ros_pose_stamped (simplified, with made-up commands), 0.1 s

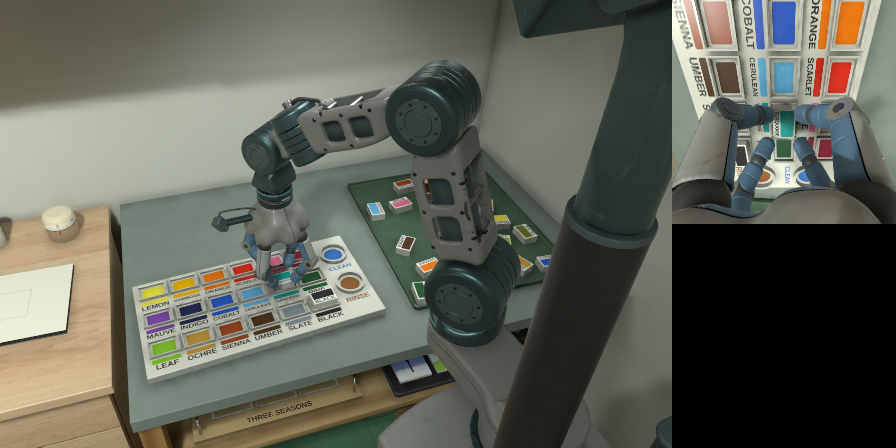R 506 213 57, 0 0 -100, 69 -73 0, 40, tips 0 -29 157, 30 0 157, 0 30 157, -30 0 157. Base. Camera -250 427 774, 72 -31 -62, -39 -92 0
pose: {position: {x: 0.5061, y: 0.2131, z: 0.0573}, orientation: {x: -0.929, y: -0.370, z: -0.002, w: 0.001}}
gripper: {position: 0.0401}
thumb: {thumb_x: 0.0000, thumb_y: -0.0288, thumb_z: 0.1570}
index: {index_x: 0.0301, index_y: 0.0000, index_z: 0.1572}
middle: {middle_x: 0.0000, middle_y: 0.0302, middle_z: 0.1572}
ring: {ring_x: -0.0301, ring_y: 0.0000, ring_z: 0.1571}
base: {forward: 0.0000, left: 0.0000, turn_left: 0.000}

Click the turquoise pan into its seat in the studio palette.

pose: {position: {x: 0.5058, y: 0.2129, z: 0.0579}, orientation: {x: -0.929, y: -0.370, z: -0.001, w: 0.001}}
gripper: {position: 0.0254}
thumb: {thumb_x: 0.0000, thumb_y: -0.0226, thumb_z: 0.1569}
index: {index_x: 0.0231, index_y: 0.0000, index_z: 0.1571}
middle: {middle_x: 0.0000, middle_y: 0.0232, middle_z: 0.1571}
ring: {ring_x: -0.0234, ring_y: 0.0000, ring_z: 0.1570}
base: {forward: 0.0001, left: 0.0000, turn_left: 0.000}
